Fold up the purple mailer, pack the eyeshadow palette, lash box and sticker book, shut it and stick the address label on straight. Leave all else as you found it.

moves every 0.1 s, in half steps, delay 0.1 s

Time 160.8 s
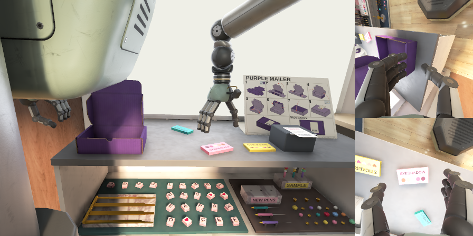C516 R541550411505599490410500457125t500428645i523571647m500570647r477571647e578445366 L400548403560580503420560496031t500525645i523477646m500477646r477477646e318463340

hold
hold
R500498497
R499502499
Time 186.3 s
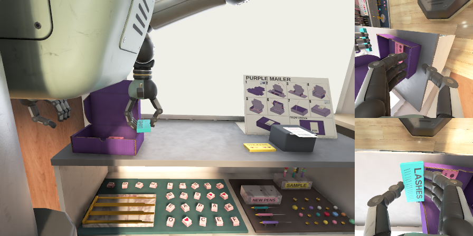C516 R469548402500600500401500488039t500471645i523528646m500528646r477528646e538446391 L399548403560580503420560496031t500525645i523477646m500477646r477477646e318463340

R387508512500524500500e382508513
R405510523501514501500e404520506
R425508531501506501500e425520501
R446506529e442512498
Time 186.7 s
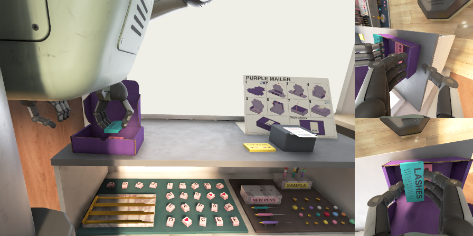C516 R445551406501600500400501503039t500471645i523528646m500528646r477528646e513448394 L399548403560580503420560496031t500525645i523477646m500477646r477477646e318463340

R474504516e465504497
R493500504
hold
hold
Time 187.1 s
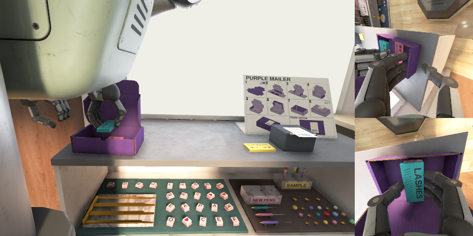C516 R440552410501600500400501503039t500471645i523528646m500528646r477528646e505449394 L400548403560580503420560496031t500525645i523477646m500477646r477477646e318463340

hold
hold
R503498500
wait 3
R500518511
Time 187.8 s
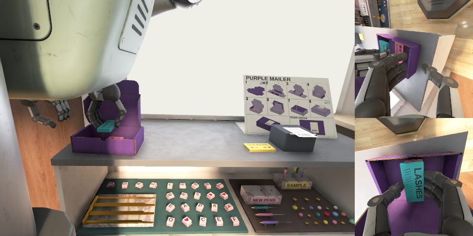C516 R440552410500600500400500503039t500471645i523528646m500528646r477528646e505449394 L399548403560580503420560496031t500525645i523477646m500477646r477477646e318463340

R501540523
R501558517
R502564504
R503552497
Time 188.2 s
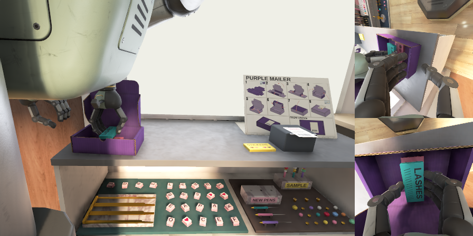C516 R440562413501600500400501503039t500471645i523528646m500528646r477528646e503454394 L399548403560580503420560496031t500525645i523477646m500477646r477477646e318463340

R503534497
R501516499
hold
hold
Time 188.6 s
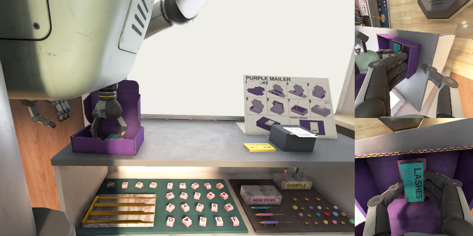C516 R440568413500600500400500503039t500471645i523527646m500527646r477528646e502460394 L399548403560580503420560496031t500525645i523477646m500477646r477477646e318463340

Rt500511498i500494499m500494499r500494499
Rt500504500i500498500m500498500r500498500
Rt500500499i500501500m500501500r500501500
Rt500500499
Rt500500499i500501500m500501500r500501500
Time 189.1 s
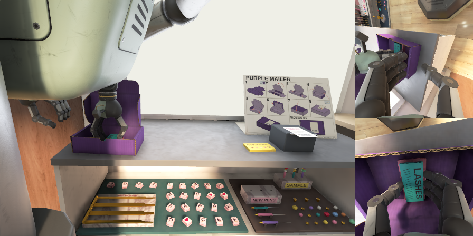C516 R440568413500600500400500503041t500469645i523527646m500528646r477528646e502460394 L400548403560580503420560496031t500525645i523477646m500477646r477477646e318463340

Ri500502500m500502500r500502500
R503500497t500498500i500504500m500504500r500504500
Rt500494500i500509500m500509500r500509500
Rt500489500i500514501m500514501r500514501
Rt500488500i500517500m500515500r500513500
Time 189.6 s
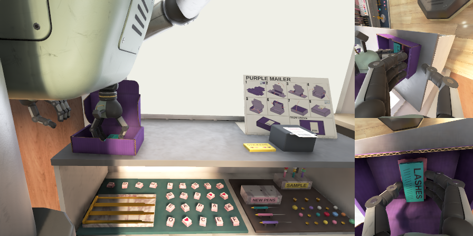C516 R440568413500600500400500503051t500465645i523533646m500534646r477534646e502460394 L400548403560580503420560496031t500525645i523477646m500477646r477477646e318463340

Rt500492500i500509500m500508500r500507500
Ri500503500
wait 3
Ri500499500
R501494499
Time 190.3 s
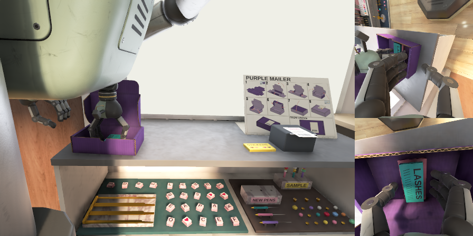C516 R440568413500600500400500503071t500455645i523544646m500544646r477543646e502460394 L399548403560580503420560496031t500525645i523477646m500477646r477477646e318463340

R500474497
R504450493
R514430483e526452502
R527420468e535444500
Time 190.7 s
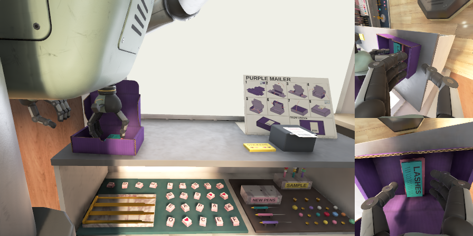C516 R441559412500600501400500503071t500455645i523544646m500544646r477543646e505453394 L399548403560580503420560496031t500525645i523477646m500477646r477477646e318463340

R552440447500504500500
R578464436499508501500
R603482457499516501500
R620486483499528499500e610490488
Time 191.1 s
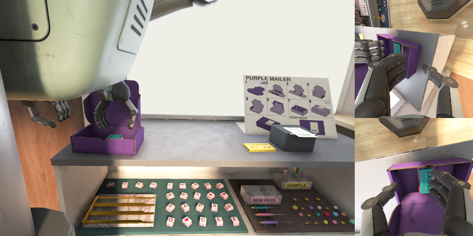C516 R453550401499600501400499507071t500455645i523544646m500544646r477543646e517448394 L399548403560580503420560496031t500525645i523477646m500477646r477477646e318463340

R626488500499534499500e612492479
R628488507499536499500e616490469
R626490514500538500500e613494461
R625490518500538500500e606498454
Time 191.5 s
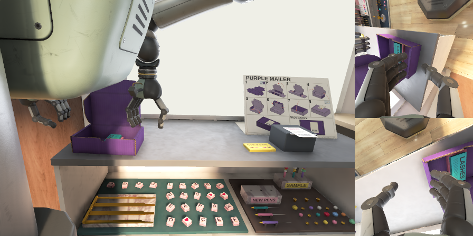C516 R480547402500600500405500532071t500455645i523544646m500544646r477543646e542445389 L400548403560580503420560496031t500525645i523477646m500477646r477477646e318463340

R623490530499538499500e597500451
R622492537499538499500e582500450
R619492540500538500500
R619492540500538500500
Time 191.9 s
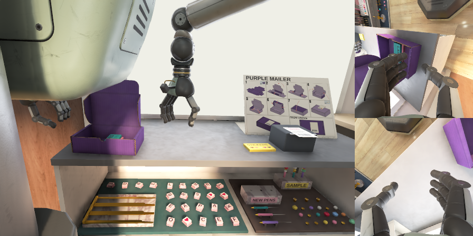C516 R506545409500600500419500558071t500455645i523544646m500544646r477543646e564445378 L400548403560580503420560496031t500525645i523477646m500477646r477477646e318463340

R620496536500538500500
R624498531499540501500e549506453
R624504520497540503500
R625508513499540504500
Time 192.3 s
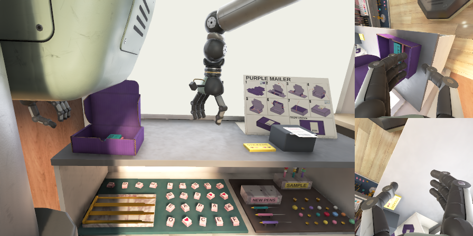C516 R533545416498600499439500579071t500455645i523544646m500544646r477543646e578447366 L400548403560580503420560496031t500525645i523477646m500477646r477477646e318463340

R623514506499540504500
R625514504497542506500
R623514503497540506500e524514465
R620514503497538506500e517506473
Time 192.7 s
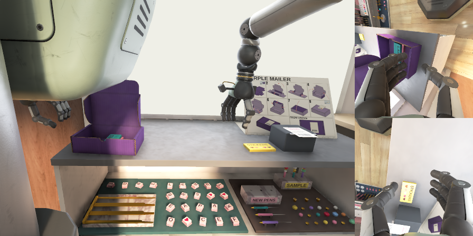C516 R560548418493600498466499594071t500455645i523544646m500544646r477543646e588451355 L400548403560580503420560496031t500525645i523477646m500477646r477477646e318463340

R599512502499532504500
R574506503500524503500
R538502500499514501500
R513500498
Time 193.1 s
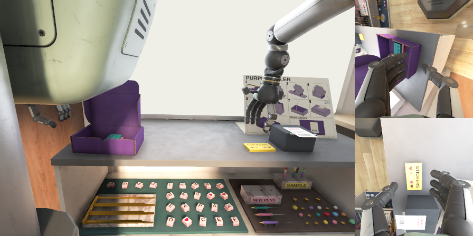C516 R580550419489599499487500599071t500455645i523544646m500544646r477543646e591453350 L400548403560580503420560496031t500525645i523477646m500477646r477477646e318464340

hold
hold
hold
hold
R497498497
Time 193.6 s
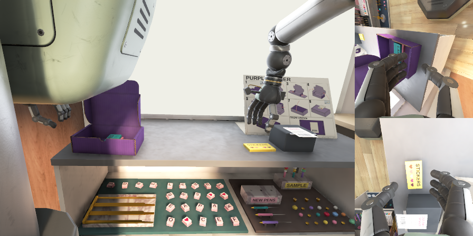C516 R580551419489599499488500599071t500455645i523544646m500544646r477543646e591453350 L400548403560580503420560496031t500525645i523477646m500477646r477477646e318464340

R496498499
hold
hold
hold
R503516497501500493500
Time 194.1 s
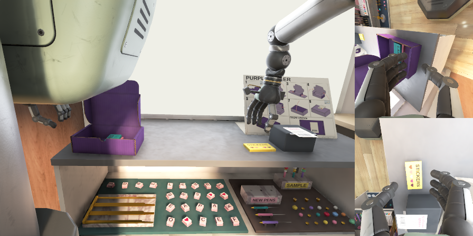C516 R580551419489599499488500599071t500455645i523544646m500544646r477543646e591453350 L400548403560580503420560496031t500525645i523477646m500477646r477477646e318464340

R507536498502502489500
R508550497501504487500
R508556497501504487500
R506556497503502491500
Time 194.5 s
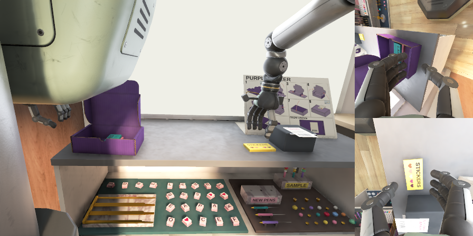C516 R581557419496600499490500599071t500455645i523544646m500544646r477543646e590455351 L400548403560580503420560496031t500525645i523477646m500477646r477477646e318464340

R501548499
R500540497
R500534497
R499520499
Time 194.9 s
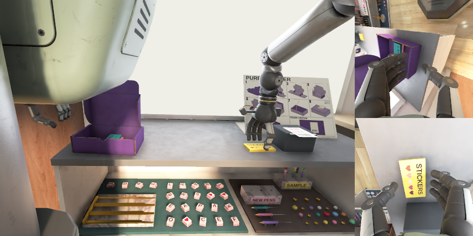C516 R582570418500600500491500600071t500455645i523544646m500544646r477543646e588460354 L400548403560580503420560496031t500525645i523477646m500477646r477477646e318464340

R499504499
hold
hold
hold
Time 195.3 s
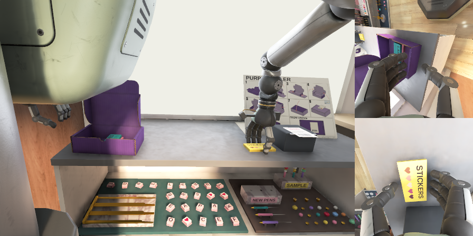C516 R582571419500600501490499600071t500455645i523543646m500544646r477543646e588461354 L400548403560580503420560496031t500525645i523477646m500477646r477477646e318464340

R500500497t500502500i500498500m500498500r500498500
R499502499t500505500i500495500m500495500r500495500
hold
R500504497t500505500i500495500m500495500r500495500
Rt500505500i500495500m500495500r500495500
Rt500505500i500495500m500495500
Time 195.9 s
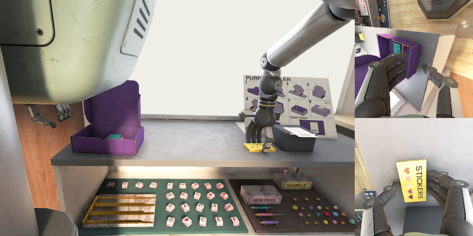C516 R582571419500600501490499600064t500458645i523540646m500540646r477540646e588461355 L400548403560580503420560496031t500525645i523477646m500477646r477477646e318464340

Rt500505500i500495500m500495500r500495500
Rt500505500i500495500m500495500
Rt500505500i500495500r500495500
Rt500505500m500495500
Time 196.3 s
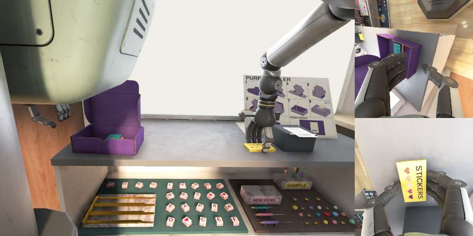C516 R582571419500600501490499600056t500461645i523535646m500536646r477536646e588461355 L400548403560580503420560496031t500525645i523477646m500477646r477477646e318464340

Rt500505500i500495500r500496500
Rt500501500i500500501m500500501r500496500
R501500496t500504499i500499500m500499500r500499500
R501478496t500510499i500496500m500496500r500497500e500484500
R500450497t500516497i500493499m500492499r500494499
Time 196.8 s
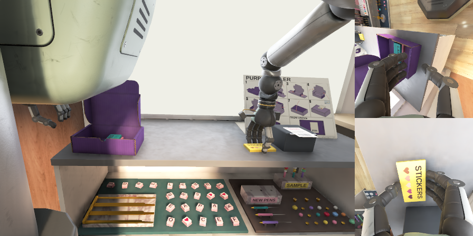C516 R582571418500600500490500600053t500463645i523533647m500534647r477534646e588461355 L400548403560580503420560496031t500525645i523477646m500477646r477477646e318464340

R499420499t500516497i500492499r500492499
R496406496499498499500t500516497i500491499m500491499r500491499
R474404498499492499500
R448414498500484500500i500491498
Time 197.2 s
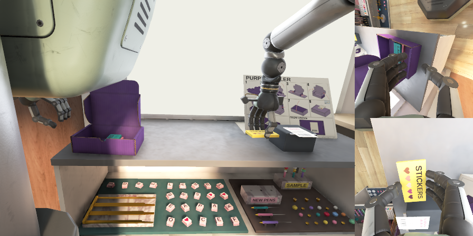C516 R581554418500600500489500599051t500464645i523533647m500533647r477533646e590455351 L400548403560580503420560496031t500525645i523477646m500477646r477477646e318463340

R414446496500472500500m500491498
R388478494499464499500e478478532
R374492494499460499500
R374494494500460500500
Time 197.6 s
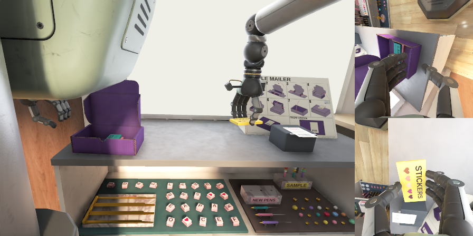C516 R558544418501600501464500593051t500464645i523532646m500533647r477533647e587449355 L400548403560580503420560496031t500525645i523477646m500477646r477477646e318463340

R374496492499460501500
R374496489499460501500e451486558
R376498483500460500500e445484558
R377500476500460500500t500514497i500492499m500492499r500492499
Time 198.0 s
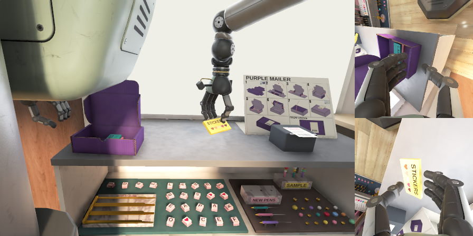C516 R531544416501600500438500578033t500475643i523526645m500526645r477527646e578446366 L400548403560580503420560496031t500525645i523477646m500477646r477477646e318463340

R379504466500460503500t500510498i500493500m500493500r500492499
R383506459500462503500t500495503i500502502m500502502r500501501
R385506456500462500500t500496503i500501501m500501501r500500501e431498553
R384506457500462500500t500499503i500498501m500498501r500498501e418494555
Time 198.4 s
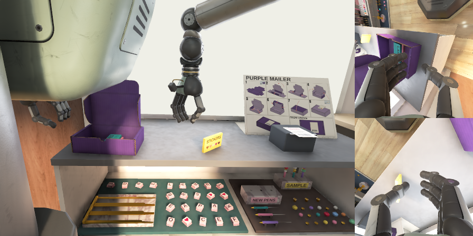C516 R507545409500600500420500560026t500479643i523523646m500523646r477523646e569446375 L400548403560580503420560496031t500525645i523477646m500477646r477477646e318463340

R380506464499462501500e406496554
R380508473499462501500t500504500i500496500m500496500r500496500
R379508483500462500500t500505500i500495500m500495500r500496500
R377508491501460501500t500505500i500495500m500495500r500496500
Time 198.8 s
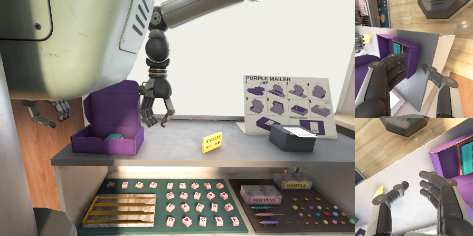C516 R477547403501600500405501531020t500481645i523519646m500519646r477519646e543446389 L400548403560580503420560496031t500525645i523477646m500477646r477477646e318463340

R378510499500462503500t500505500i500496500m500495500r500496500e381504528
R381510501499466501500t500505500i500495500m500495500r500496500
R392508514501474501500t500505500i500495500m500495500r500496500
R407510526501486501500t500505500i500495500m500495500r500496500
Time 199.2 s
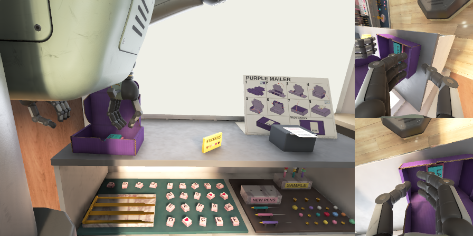C516 R452550404501600500400501506009t500486645i523513647m500513647r477515646e518447394 L399548403560580503420560496031t500525645i523477646m500477646r477477646e318463340

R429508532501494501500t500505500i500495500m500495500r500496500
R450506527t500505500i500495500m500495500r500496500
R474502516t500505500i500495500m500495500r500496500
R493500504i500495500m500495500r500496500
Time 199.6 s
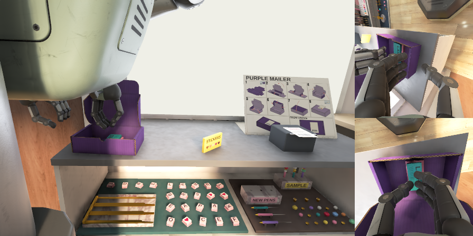C516 R439551410500600500400500503000t500492645i523508647m500508647r477510646e505450394 L399548403560580503420560496031t500525645i523477646m500477646r477477646e318463340

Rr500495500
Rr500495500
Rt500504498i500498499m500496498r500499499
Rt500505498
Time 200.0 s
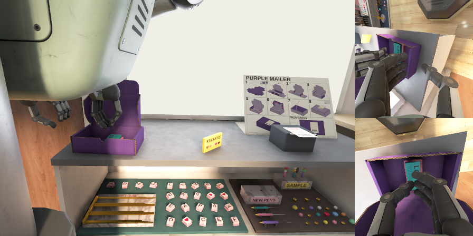C516 R440552410500600500400500503000t500493645i523504646m500507647r477505646e505450394 L400548403560580503420560496031t500525645i523477646m500477646r477477646e318463340

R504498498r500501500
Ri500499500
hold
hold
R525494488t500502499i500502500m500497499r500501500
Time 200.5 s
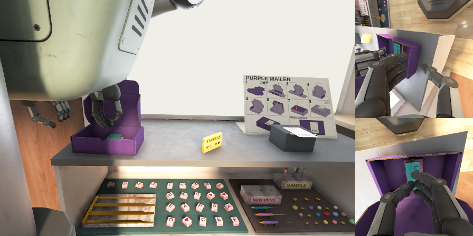C516 R440552410500600500400500503000t500494645i523503646m500508647r477506646e506450394 L399548403560580503420560496031t500525645i523477646m500477646r477477646e318463340

R553488478t500494500i500509501m500504500r500507501
R581482475500504500500t500485500i500516500m500512499r500514500e576482500
R604480474500512500500t500483500i500516500m500513499r500515500e597480495
R620482483500520500500i500513500m500512500e613484488
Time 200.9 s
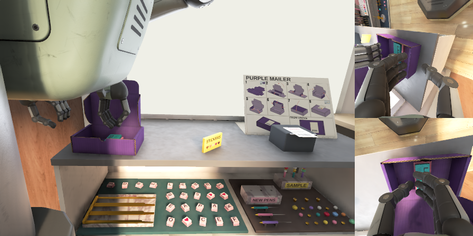C516 R450549406500600501400500505005t500489645i523510646m500511647r477512647e516447394 L399548403560580503420560496031t500525645i523477646m500477646r477477646e318463340

R626484494499528501500m500507500e617488478
R627486501497532500500
R629486505497534500500i500501500
R628486510497534500500
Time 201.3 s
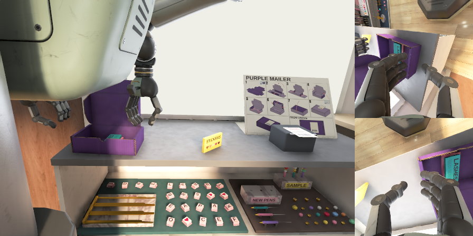C516 R476546405499600500403499524028t500476645i523523646m500523647r477523646e542444389 L400548403560580503420560496031t500525645i523477646m500477646r477477646e318463340

R626490511496534502500
R627492517494536503500e593502442
R628494521493538504500e586500438
R624494523492536503500
